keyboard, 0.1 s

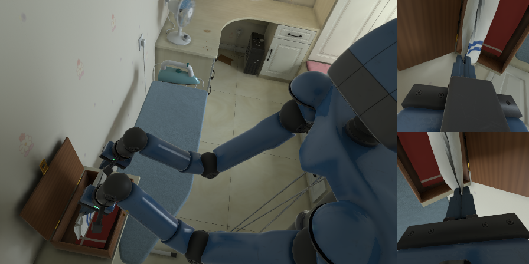R -225 857 543, -53 85 7, -84 -53 11, 5. L -247 856 375, -53 84 7, 83 54 -12, 4. Base. Camera 2036, 10 75 65, 99 -14 0

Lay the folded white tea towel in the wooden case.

R> a18 f9 w2 l2 x2 L> a18 f9 w2 l2 x2
